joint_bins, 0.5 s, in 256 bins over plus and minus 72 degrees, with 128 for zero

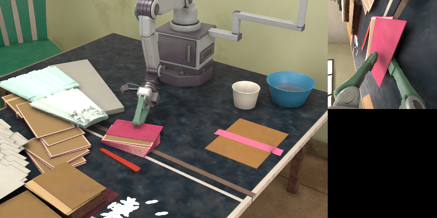R joints -6 78 118 -6 -72 -92, 477 74 538, 81 18 -56, -54 -13 -83, 24. Camera 1573 822 1333, -75 -44 -49, -50 86 -1

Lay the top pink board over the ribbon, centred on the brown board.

128 120 133 128 132 128 0
